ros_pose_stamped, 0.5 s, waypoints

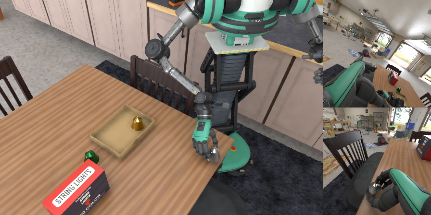R 506 -269 963, 38 39 -84, 72 -70 -1, 41, tips 15 19 124, 21 75 125, 4 75 125, -12 70 122, -27 72 110. L 450 36 1322, -21 -92 -33, -96 26 -13, 96, tips 15 12 123, 21 -106 124, 4 -106 125, -13 -107 122, -28 -104 102. Camera 1047 -583 1836, -68 12 -72, 17 99 1
right_pose: {position: {x: 0.5064, y: -0.2695, z: 0.9625}, orientation: {x: -0.884, y: -0.371, z: -0.259, w: 0.112}}
right_gripper: {position: 0.0410}
right_thumb: {thumb_x: 0.0149, thumb_y: 0.0192, thumb_z: 0.1241}
right_index: {index_x: 0.0212, index_y: 0.0750, index_z: 0.1252}
right_middle: {middle_x: 0.0038, middle_y: 0.0754, middle_z: 0.1253}
right_ring: {ring_x: -0.0123, ring_y: 0.0697, ring_z: 0.1219}
right_little: {little_x: -0.0273, little_y: 0.0718, little_z: 0.1096}
left_pose: {position: {x: 0.4501, y: 0.0364, z: 1.3220}, orientation: {x: 0.464, y: -0.669, z: 0.392, w: 0.428}}
left_gripper: {position: 0.0960}
left_thumb: {thumb_x: 0.0150, thumb_y: 0.0120, thumb_z: 0.1231}
left_index: {index_x: 0.0211, index_y: -0.1056, index_z: 0.1242}
left_middle: {middle_x: 0.0040, middle_y: -0.1062, middle_z: 0.1253}
left_ring: {ring_x: -0.0126, ring_y: -0.1069, ring_z: 0.1215}
left_little: {little_x: -0.0281, little_y: -0.1044, little_z: 0.1022}

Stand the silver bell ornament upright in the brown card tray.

right_pose: {position: {x: 0.4977, y: -0.2946, z: 0.9964}, orientation: {x: -0.884, y: -0.372, z: -0.259, w: 0.113}}
right_gripper: {position: 0.0260}
right_thumb: {thumb_x: 0.0152, thumb_y: 0.0295, thumb_z: 0.1223}
right_index: {index_x: 0.0210, index_y: 0.0689, index_z: 0.1242}
right_middle: {middle_x: 0.0039, middle_y: 0.0706, middle_z: 0.1243}
right_ring: {ring_x: -0.0124, ring_y: 0.0697, ring_z: 0.1219}
right_little: {little_x: -0.0273, little_y: 0.0716, little_z: 0.1096}
left_pose: {position: {x: 0.4499, y: 0.0363, z: 1.3221}, orientation: {x: 0.464, y: -0.669, z: 0.392, w: 0.428}}
